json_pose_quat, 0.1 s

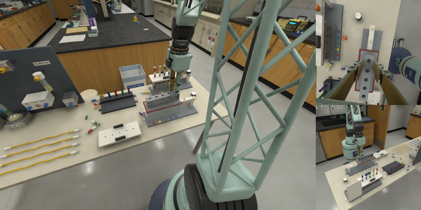R 520 -211 210, 0 3 -100, -98 18 0, 39. Base. Camera 50 170 682, 61 -35 -71, -50 -87 0
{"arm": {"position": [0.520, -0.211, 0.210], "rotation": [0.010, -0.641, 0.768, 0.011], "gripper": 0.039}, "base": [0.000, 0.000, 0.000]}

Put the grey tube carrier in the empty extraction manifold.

{"arm": {"position": [0.522, -0.212, 0.207], "rotation": [0.027, -0.644, 0.764, 0.027], "gripper": 0.030}}
